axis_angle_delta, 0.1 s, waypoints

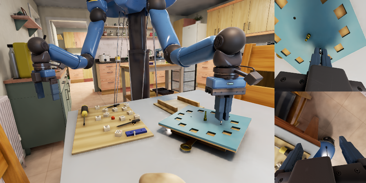R 590 -148 103, 0 0 -100, 0 -100 0, 94. L 506 560 71, 0 0 -100, -41 91 0, 7. Base. Camera 1005 506 267, -88 -42 -24, -42 91 -5

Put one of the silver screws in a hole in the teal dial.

right position: -0.1 0.0 0.0; rotation: 0.37 -0.93 -0.02 0.4
left position: 0.0 0.0 -0.5; rotation: 0.42 -0.59 -0.69 0.1; gripper: 0.0
base: 0.0 0.0 0.0
